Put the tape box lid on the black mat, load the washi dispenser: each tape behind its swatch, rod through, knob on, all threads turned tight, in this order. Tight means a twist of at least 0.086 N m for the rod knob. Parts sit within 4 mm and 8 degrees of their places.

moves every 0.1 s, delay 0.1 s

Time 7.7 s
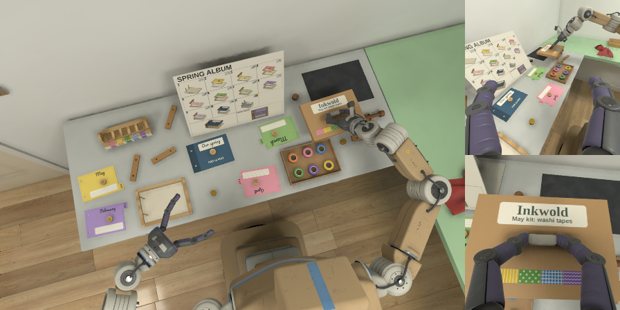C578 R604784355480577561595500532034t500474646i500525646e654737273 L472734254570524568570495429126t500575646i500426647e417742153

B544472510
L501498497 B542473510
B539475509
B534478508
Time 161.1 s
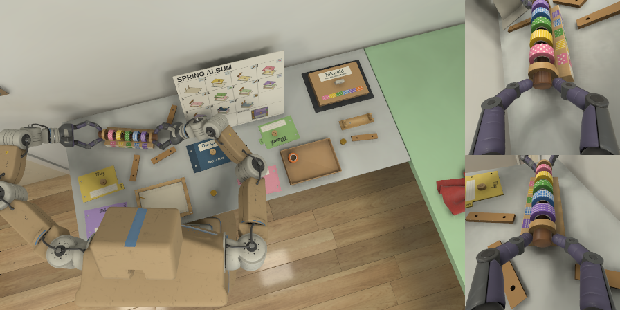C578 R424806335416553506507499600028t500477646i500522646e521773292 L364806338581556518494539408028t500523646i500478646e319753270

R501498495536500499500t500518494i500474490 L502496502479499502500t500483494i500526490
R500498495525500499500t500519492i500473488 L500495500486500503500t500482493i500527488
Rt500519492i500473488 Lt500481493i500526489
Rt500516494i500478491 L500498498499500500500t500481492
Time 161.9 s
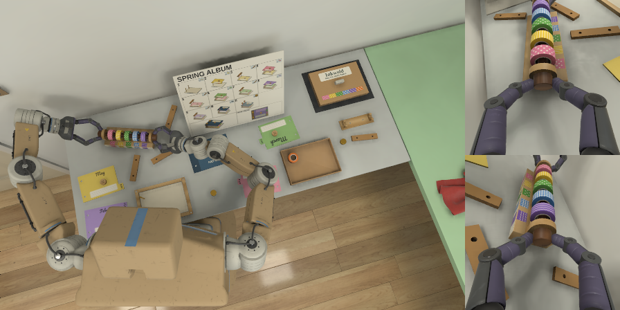C578 R424805334417546532506451587023t500480646i500519646e530782287 L364805339579561501493510401021t500520645i500482646e336745286

R502498501478500501500 L502499496513500499500e475507481
R501498501471500501500 L502499495517500499500e464514470
R501498500469500501500 L501498495519500500500
R501499500469500501500 L501498496520500500500
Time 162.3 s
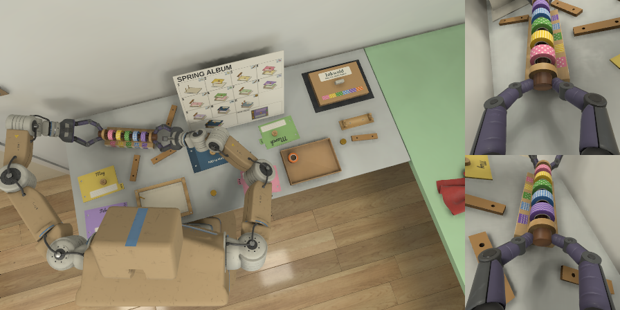C578 R424805335416551519507476597022t500480645i500519646e526778290 L364805339580559510494525403021t500520645i500482646e326748278

R501499501469500501500t500508498 L501498497519500499500
R501499500479500501500 L501498497513500499500
R501498499492500501500 L501497498506500499500
Rt500509497 L502497498
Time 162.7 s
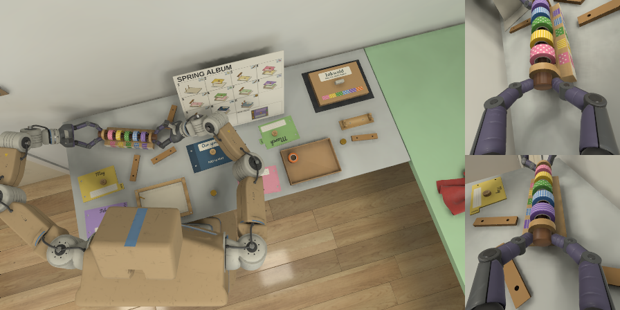C578 R424805335415552497507518598023t500480646i500519646e516769293 L364805339580554524494548413021t500520645i500482646e315755265

hold
Rt500508497i500489496 Lt500483494i500524490
R501499498t500503499i500495499 L501498498501500500500t500492497i500511496
R500499497t500499500i500501500 Lt500501500i500499500
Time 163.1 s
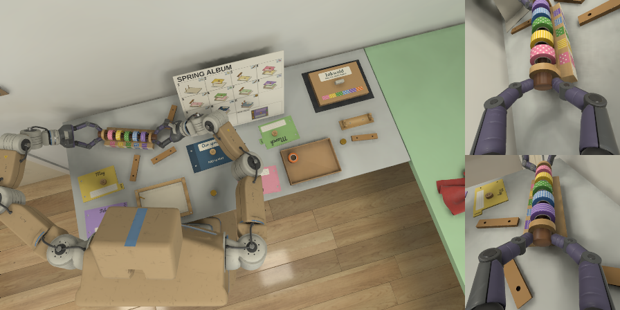C578 R424805335415552496507519598023t500480646i500519646e515769294 L364805339581554525494550413021t500520645i500482646e315756264

R500499497503500499500t500497500i500503500 L502498498499500500500t500502500i500497500
R500499497508500499500t500496500i500503500 L502498499495500500500t500503500i500497500
R500499497520500499500i500502500 L502499499487500501500
R501499496533500499500t500502500i500498500 L503499500480500501500t500499500i500501500
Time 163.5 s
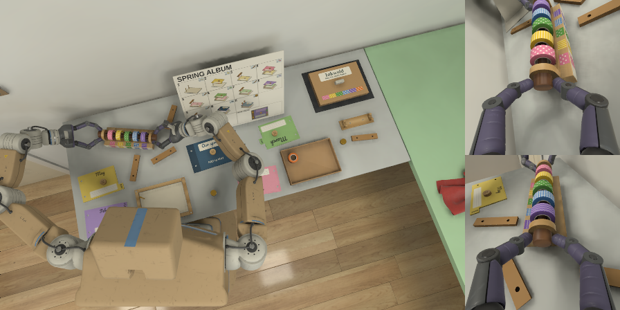C578 R423805335415553499507513599028t500477646i500521646e517770293 L364805339581554524494547412027t500522645i500479646e316755265

R502498495538500499500t500505500i500496500e528524488 L503498500477500501500t500496500i500504500e543475550
R501499495537500499500e524521488 L502497501477500501500e549476546
R501499496529500499500t500505500i500501500 L500495501482500502500t500496500i500499500
R501498497514500500500t500506498i500491497 Lt500494498i500508497
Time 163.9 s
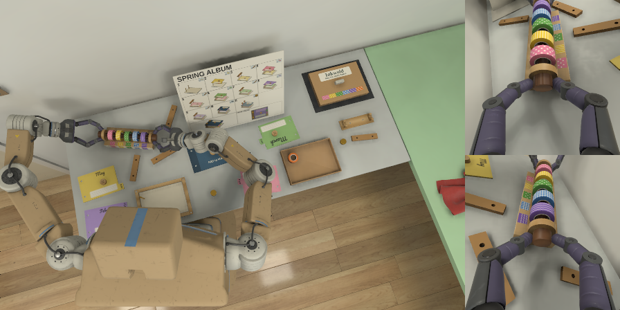C578 R423806334417549526506462592025t500479646i500520647e528780288 L365806339580559505494517402025t500522646i500480647e331746282

Rt500512495i500480492 L500497498498500501500t500487495i500519493
Rt500513494i500477491 Lt500486494i500522491
Rt500512495i500480492 Lt500490496i500516494
R501499499t500513495i500480492 Lt500489496i500518493
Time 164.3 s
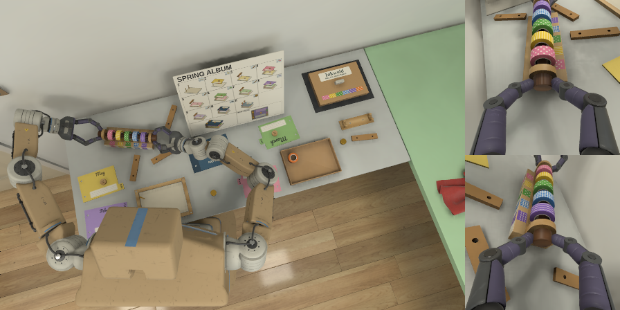C578 R423805334417546532506451587022t500480646i500519646e530782287 L364805339579561500493509401021t500520645i500482646e336745285

R501499500494500500500 L502499498504500500500t500487495i500520492
R502498500482500501500 L502500497511500500500t500491497i500513495
R501498501472500502500t500511496i500483494 L502501495516500499500t500494498i500510497e468514474
R501498501469500501500 L502500495518500499500t500493498i500512496e463520466
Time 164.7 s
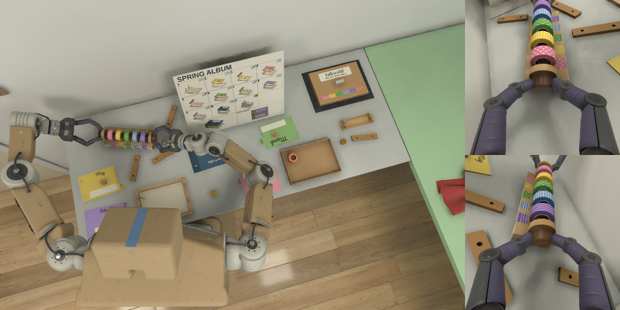C578 R423805334416550523507467594022t500480645i500518646e528781288 L364805339580560507493520402022t500519645i500481646e332746283

R501500501469500501500t500513495i500481493 L501499497519500500500t500491497i500516494
R501501501469500501500t500515494i500478491 L501499497519500500500t500489496i500520492
R501501500475500500500t500517494i500476490 L501499498516500499500t500487495i500522491
R501500499487500500500t500519492i500473488 L501499498t500485494i500524489
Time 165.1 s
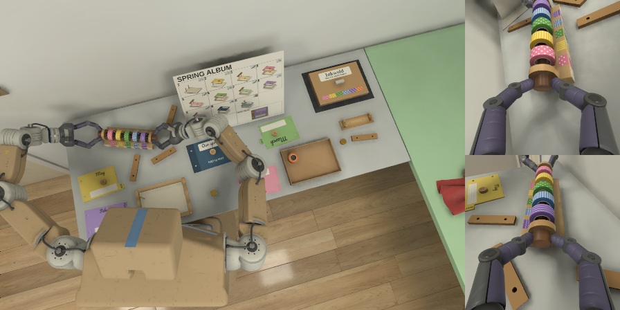C578 R423805335415552500507512599021t500480645i500518646e519772292 L364805339580555523494546411021t500519645i500481646e317754268

Lt500483493i500526488
R502501498
hold
Lt500484494
R501498498500500500500
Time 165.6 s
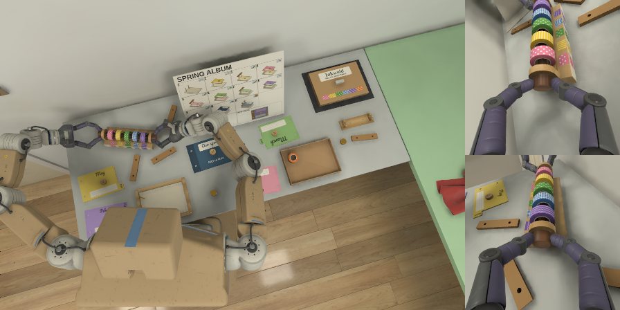C578 R423805335414552496507519598020t500481645i500517645e515769294 L364805339581553525494549413020t500519645i500481646e315756264

hold
hold
hold
R501498498500500500500
hold
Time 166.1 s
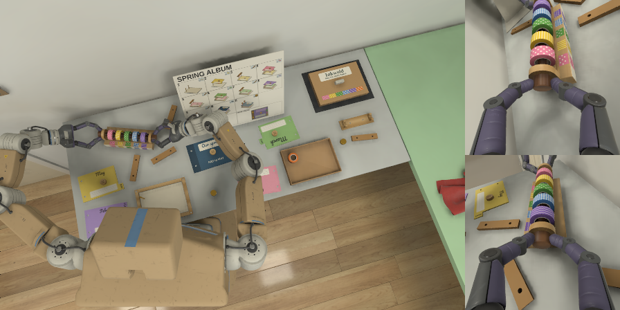C578 R423804335414551496507519598019t500481645i500517645e515769294 L364805339581553525494549413020t500519645i500481646e315756264

hold
hold
hold
Rt500507497i500488495 L500499499501501500500t500492497i500514495
R502503498501500499500t500499500i500499500 L499499500t500501500i500501500
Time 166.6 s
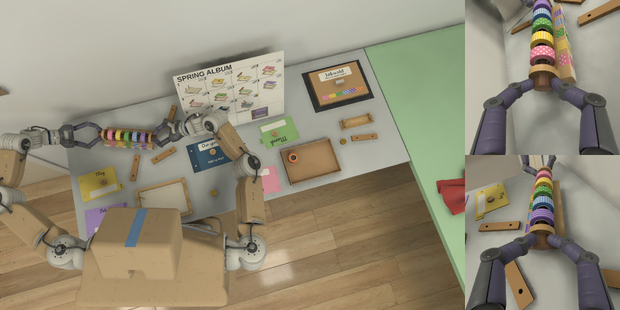C578 R423803335414551496507520598013t500484644i500514645e515768294 L364805339581553525494550413020t500519645i500481646e315756264

R502505497506500499500t500498500i500502500 L499499500498501501500t500502500i500498500
R501507496513500498500t500496500i500504500 L500499500493501501500t500503500i500497500
R501506496524499498500t500497500i500504500 L502499500485500501500
R501502496535500498500t500501501i500497500 L503499500478500501500t500499500i500504499
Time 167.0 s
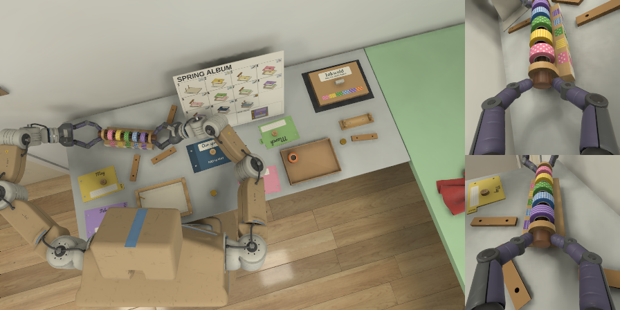C578 R423805335415553503508506600024t500478645i500519645e518771293 L363806339581555520492543410027t500522645i500478646e318754268

R502499496538500498500t500510498i500486496 L503497501477500501500t500493498i500513496e548476547
R502498496536500499500t500517494i500475490 L502494502479499502500t500487496i500521493
R500499496525500499500t500517493 L501494499485500502500t500482493i500525489
R501499497510500500500t500518492i500474488 L501496498i500523490
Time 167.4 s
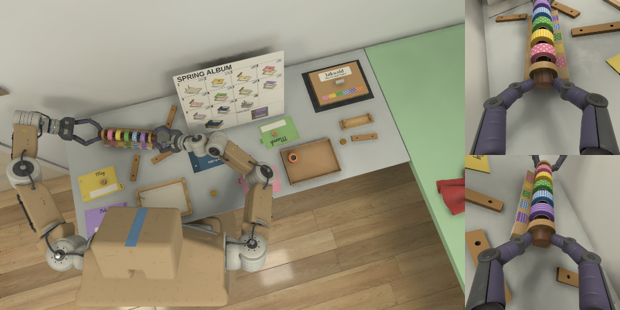C578 R423805334417548530507455589022t500480645i500518646e528782287 L364805340579561501492512401022t500521645i500483645e335746285

Rt500518493 Lt500481493i500523490
L501498498500500501500i500524489
R501499499 Lt500481492i500525489
hold
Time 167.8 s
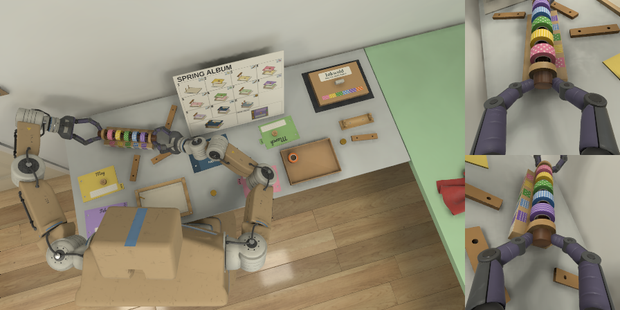C578 R423805334417546532506451587022t500480645i500518646e529784286 L363805340579562499492509401021t500520645i500482645e338745287

R501499500491500500500 L502498497506500499500
R501498501478500501500 L502499496513500498500
R501498501470500501500 L502499495517500499500e466511473
R501499501469500501500 L502499495518500499500e462517466
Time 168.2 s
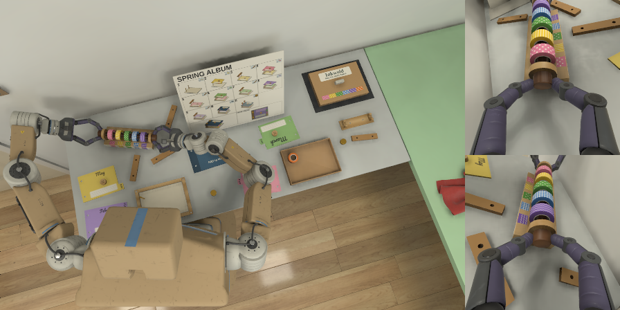C578 R423805334416550522507470595021t500480645i500517645e527781288 L364806339580560507492522403021t500519645i500482646e333746284

R501501501468500501500 L501497496520500499500
R502503500469500501500 L501497497520500499500
R502503499478500500500 L501497497514500499500
R502504497490500499500
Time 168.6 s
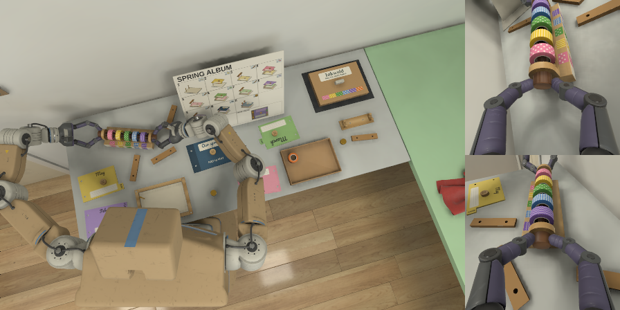C578 R423804335414552499507514599017t500482645i500516644e517771293 L363806339581555523493547412021t500519645i500482646e318754268

R502505496497500499500
hold
R501498498500500500500 Lt500483493i500527487
hold
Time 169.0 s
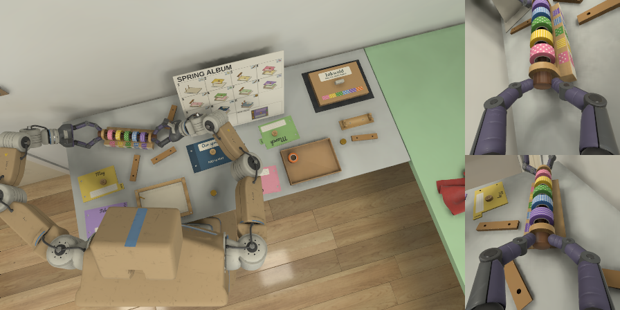C578 R423804335414551497508519598016t500483644i500515644e515769293 L363805339581554524493549413021t500519645i500482646e316755266

hold
Rt500512496i500478490
hold
R502506495t500509497i500482492 Lt500491497i500514495
R502509494500499498500t500498500i500496498 Lt500501500i500501500
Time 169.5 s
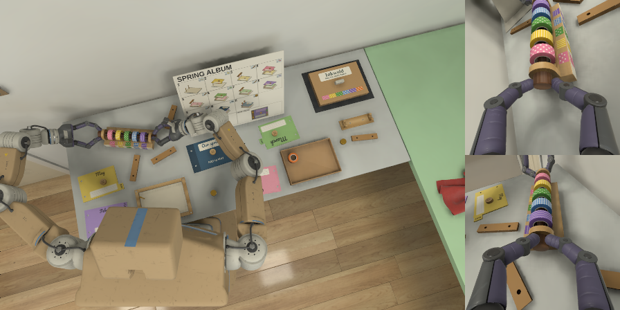C578 R423802336414550497508519598007t500488643i500511644e515768294 L363805339581553524493549413021t500519645i500482646e316755266

R502511494t500486502i500513502 Lt500502500i500498500
R502511494499499498500t500481503i500519503 Lt500504500i500496500
Rt500484502i500518502 Lt500509500i500489500
R500499497t500491501 L501499498t500511500i500489500
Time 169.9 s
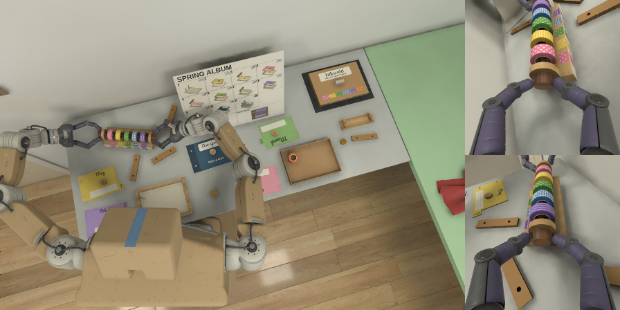C578 R423805335415552496507519598035t500473646i500525647e515769293 L363805339581553524493550413028t500523645i500479646e316755266

Rt500498500i500504500 L501499498t500506501i500492500
Li500497500
hold
Rt500501500i500499500
R502498498 L501498498
R503497498 L500497498
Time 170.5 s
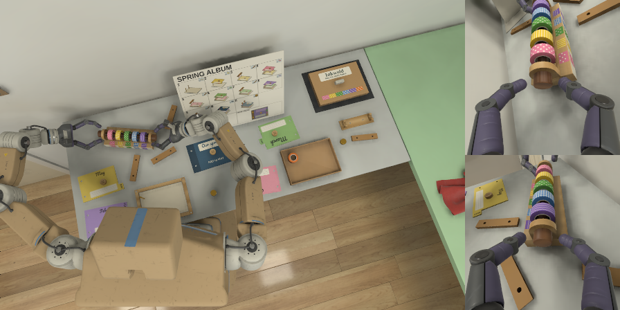C578 R423805335415552496507519598047t500468646i500532647e515769293 L363805339581553524493550413045t500531646i500470647e316755266

R506496498 L497496498
R510494497 L494495498
R515489494 L491490496
R518482489 L490483492
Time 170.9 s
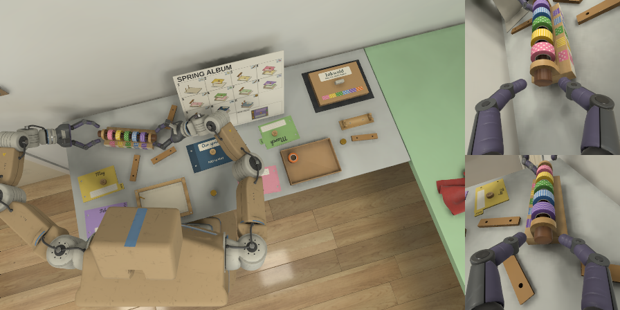C578 R425804334415552496507519598046t500469646i500531647e517770293 L361804339581553524493550413045t500531646i500470647e316754266

R519477482 L491477485
R519474475 L496473477
R519473470e528499496 L500472471
R518475468e527497496 L502473467
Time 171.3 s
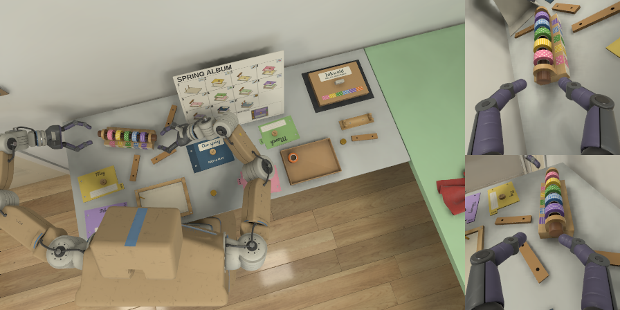C578 R433795327415552497508519598046t500469646i500531647e527773291 L357795333581553524493550414045t500531646i500470647e312750260

R515479471e520497497 L503478471
R511484479e516494498 L503484479
R507489487e511492499 L502489487
R503495494 L502494494
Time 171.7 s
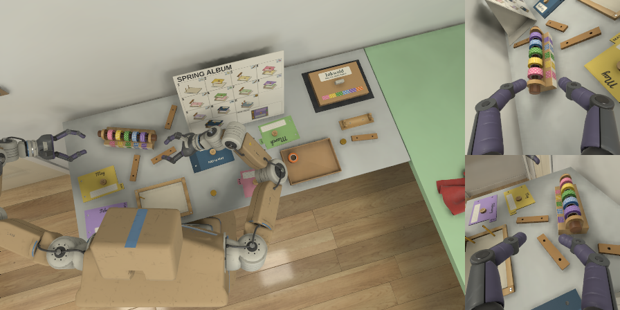C578 R439786316415552497508519598046t500469646i500531647e538771289 L357786322581554524493550414045t500531646i500470647e306749248

hold
hold
hold
hold
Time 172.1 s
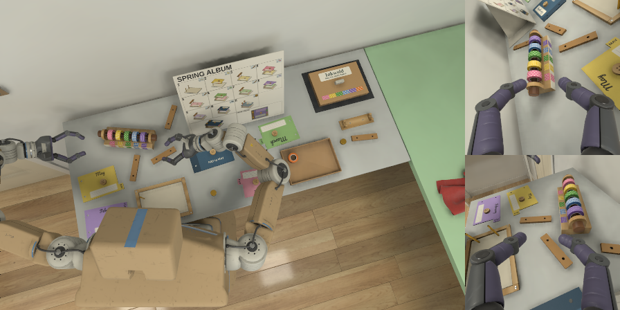C578 R439786314415552496507519598046t500469646i500531647e539770289 L357785321581553524493550413045t500531646i500470647e306748246

hold
L502498499
hold
hold
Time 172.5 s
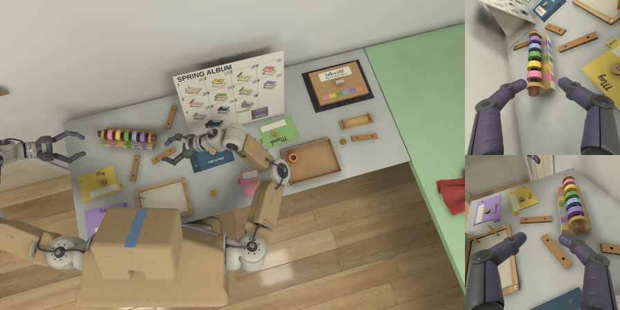C578 R439785314415552496507519598046t500469646i500531647e539770289 L357785320581553524493550413045t500531646i500470647e306748247

hold
hold
hold
hold
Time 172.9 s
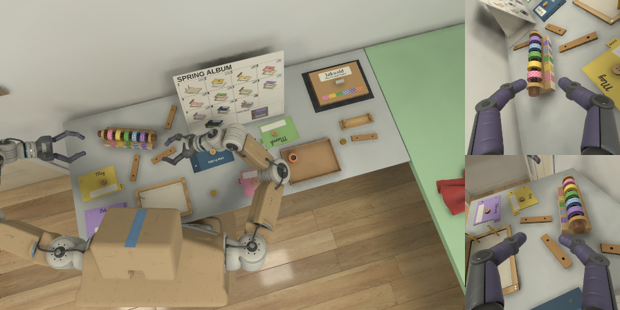C578 R439785314415552496507519598046t500469646i500531647e539770289 L357785321581553524493550413045t500531646i500470647e306748247

done
